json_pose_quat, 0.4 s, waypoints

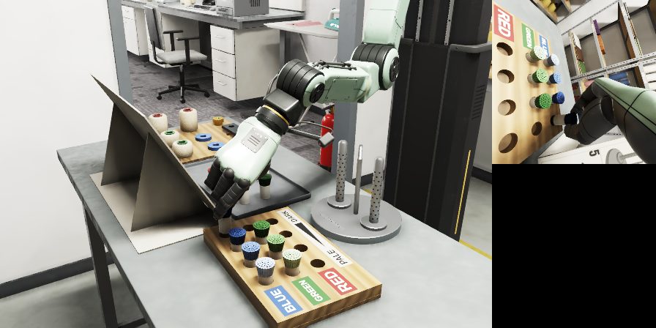R 722 113 91, 23 -43 -87, 90 44 2, 12, tips 19 34 148, 21 77 150, 8 54 76, -13 52 68. Camera 1148 751 504, -55 -74 -40, -79 61 -2
{"arm": {"position": [0.722, 0.113, 0.091], "rotation": [0.219, 0.513, 0.821, -0.122], "gripper": 0.012, "thumb": [0.019, 0.034, 0.148], "index": [0.021, 0.077, 0.150], "middle": [0.008, 0.054, 0.076], "ring": [-0.013, 0.052, 0.068]}}

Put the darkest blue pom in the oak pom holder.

{"arm": {"position": [0.723, 0.112, 0.088], "rotation": [0.220, 0.512, 0.821, -0.122], "gripper": 0.000, "thumb": [0.020, 0.045, 0.146], "index": [0.022, 0.066, 0.147], "ring": [-0.013, 0.051, 0.068]}}
